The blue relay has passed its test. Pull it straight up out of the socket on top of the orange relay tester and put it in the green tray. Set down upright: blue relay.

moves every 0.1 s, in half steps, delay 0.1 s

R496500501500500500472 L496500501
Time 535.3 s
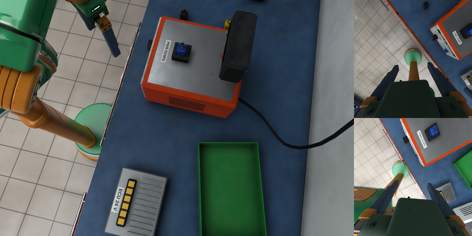C576 R461619323500600499567500426080e443576279 L444617378500600500567500426080e397577381

R501502502499502498500
R508504506501508496500
R516508512502514491500e513506503
R526512518503520489500e519508503 L496500499
R533516522504526486500e520506505
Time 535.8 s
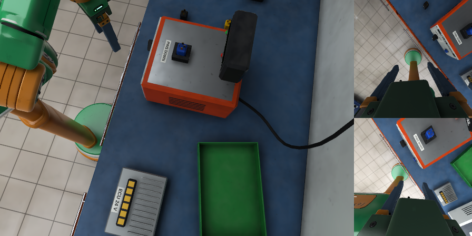C576 R464620325504600500561497421052e444576280 L444617378500600500567500426080e397578381

R538520523505530482500e513502509
R540520524505532480500e511500511
R540518524505532482500e518502514
R541518526505532482500e525506516
R541520526505530480500e526508518
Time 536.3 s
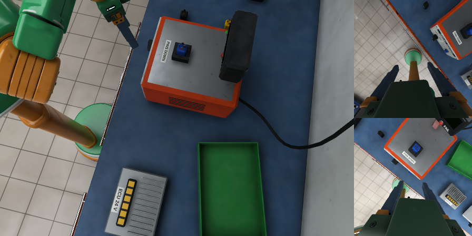C576 R476626331520598500535493407052e449577283 L444617378500600500567500426080e397577381

R542520524507530479500e526510520
R539518522507532481500e522506521
R534516519505532482500e517502524
R530514517505532480500e519506524
R527514513505532480500e521510523
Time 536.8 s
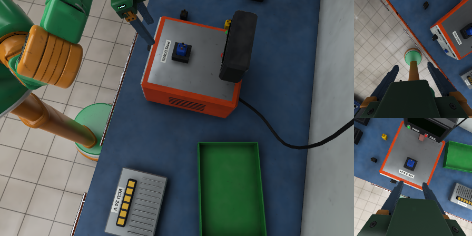C576 R487631338536593496505494400052e455578289 L444617378500600500567500426080e397577381

R524512510505530482500e521510523
R532522510506526484500e523514525
R543538513505518488500e532524524
R541542512502512491500e531526521
R528534505502510493500
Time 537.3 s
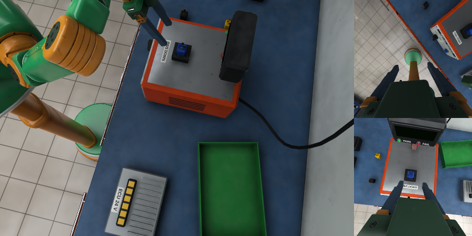C576 R497638341547588489480499402052e462582296 L444617378500600500567500426080e397578380

R513520501
R499506498
hold
hold
hold
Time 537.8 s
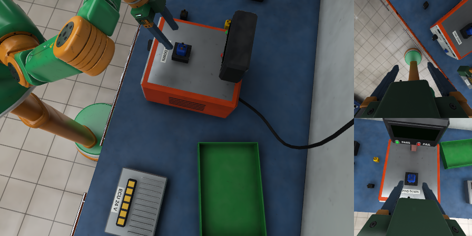C576 R500642341549587489477500403052e464584298 L444617378500600500567500426080e397577381

hold
hold
hold
R494498500
hold
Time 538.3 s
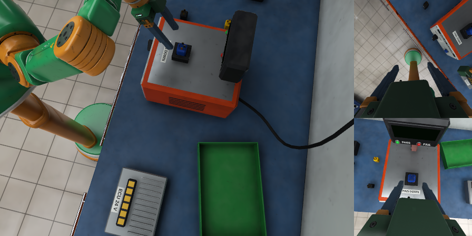C576 R500642341549587489477500403052e464584298 L444617378500600500567500426080e397578381

hold
hold
R502510501
R507524502
R513536501
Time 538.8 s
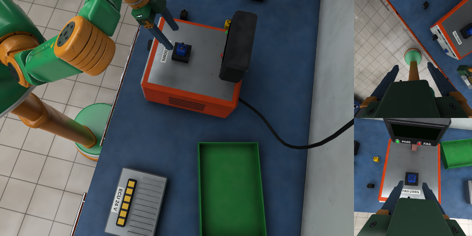C576 R501644342548587489477500403052e465585298 L444617378500600500567500426080e397578381

R516542500499500498500
R516536498
R513528496
R510520497
R504514499
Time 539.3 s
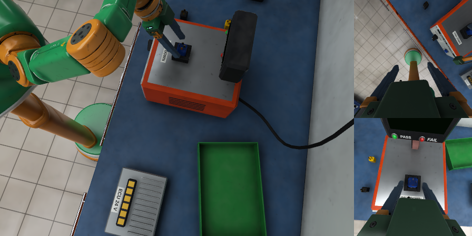C576 R506654341549586488477500403052e467588299 L444617378500600500567500426080e397577381

R500506500
hold
hold
R498500499500500500460
R498500499500500500460
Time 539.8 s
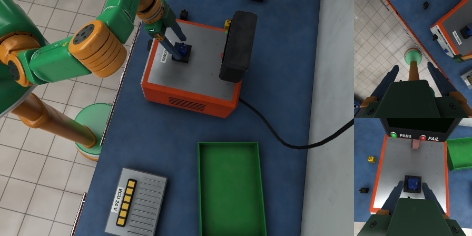C576 R506655341549586489477500403050e468589300 L444617378500600500567500426080e397577381

R496498501500500500460
R496498499
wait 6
R493496498
hold
hold
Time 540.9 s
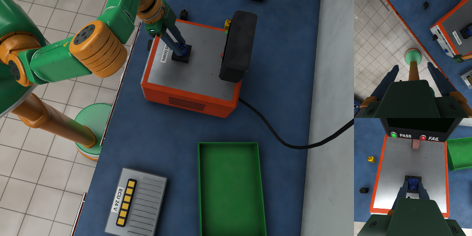C576 R506655341549587489478500403027e468589299 L444617378500600500567500426080e397577381

hold
R493488498
R493478498
R493462498
R491450498
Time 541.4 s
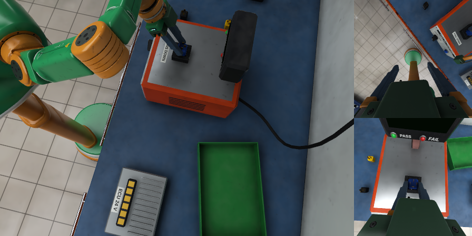C576 R507654341547587489477500403027e468589299 L445617379500600500567500426080e396577380

R489458499
R496470501
R503484503
hold
hold
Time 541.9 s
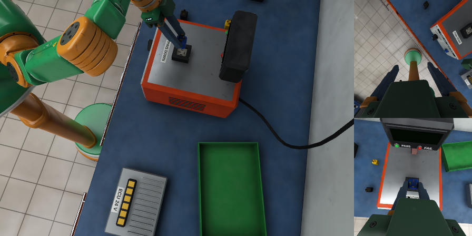C576 R506645341549586488477500403027e466586299 L444617378500600500567500426080e397578381

hold
hold
hold
R504500484500502500500
R511502466
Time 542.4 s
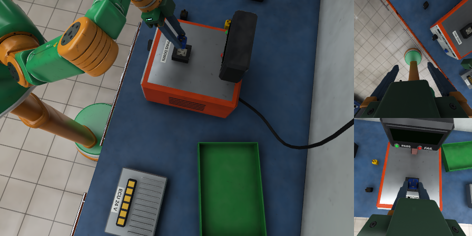C576 R506645340549586488477500403027e465586299 L444617378500600500567500426080e397577381

R519504441500504500500
R527504420500506500500e503536437
R531506404498508499500e499548430
R533512395498508499500
R533516395498508499500
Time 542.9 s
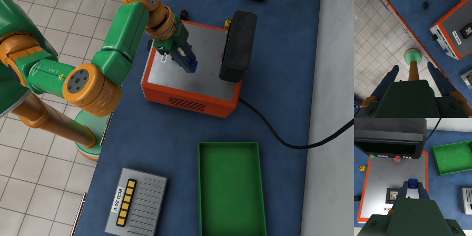C576 R514647321548587488473501404027e466594283 L444617378500600500567500426080e397577381

R534520397496508499500
R534528397496508499500
R534534399496508499500
R531540402496508499500e492606492
R529546403496508499500e487580497
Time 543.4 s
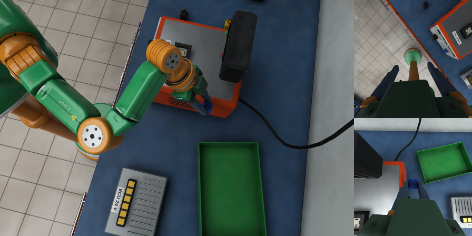C576 R525654294547587486469502405027e463619270 L444617378500600499567499426080e397578381

R527554403496510499500
R526558406496508499500
R525560410496508499500
R523566419495508497500
R518572437495506497500
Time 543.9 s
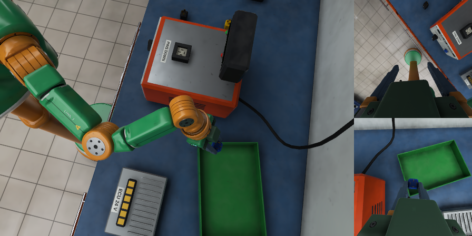C576 R534670269546587482462501407027e460635269 L444617378500600500567499426080e397578381

R511576457
R502576479
R498572492
R497554497e500510506
R496536499
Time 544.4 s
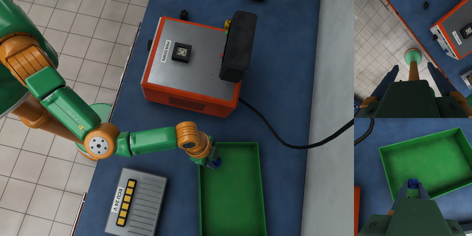C576 R537691261546587480461500408027e458640270 L444617378500600500567500426080e397578381

R494524500
R494518500
R494520500
hold
hold
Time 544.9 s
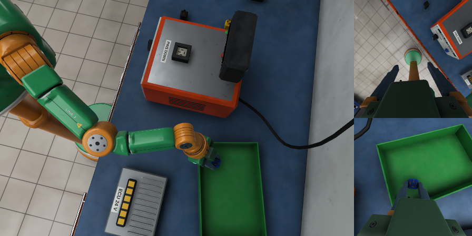C576 R537694261548585479461500408027e458641271 L443617379501600500567499426080e397577381

hold
R496512499
R496506499502500506525
hold
hold
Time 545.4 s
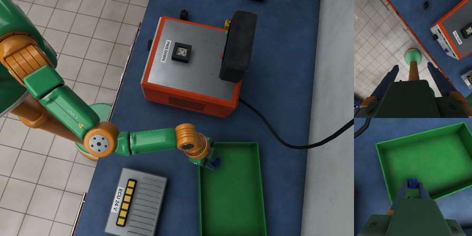C576 R537695261546587480461500408041e458641271 L444617378500600500567500426080e397578381

R494494502
R492490500
R492480500
R492468502499500498520
R492450502
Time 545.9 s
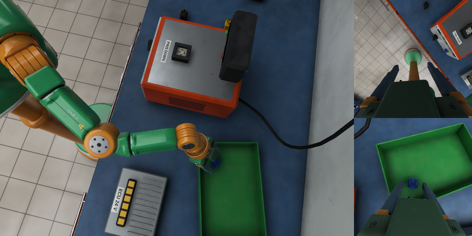C576 R537692261546587480461500408052e458640270 L444617378500600500567500426080e396577381

R490434503500500500527
R485428506
R483430507
R485446504
R488466503
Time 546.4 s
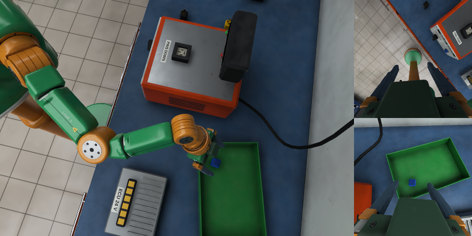C576 R534675262546586480461500408080e457636267 L444617378500600500567500426080e397577381

R492484502
hold
hold
hold
hold
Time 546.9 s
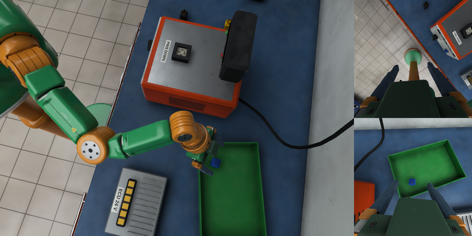C576 R533672262546586480461499408080e457635267 L444617378500600500567500426080e397577381

hold
hold
hold
hold
hold
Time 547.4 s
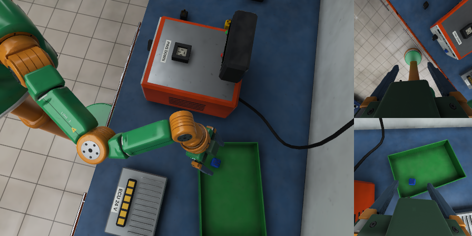C576 R533672262546586480461499408080e457635267 L444617378500600500567500426080e397577381

done
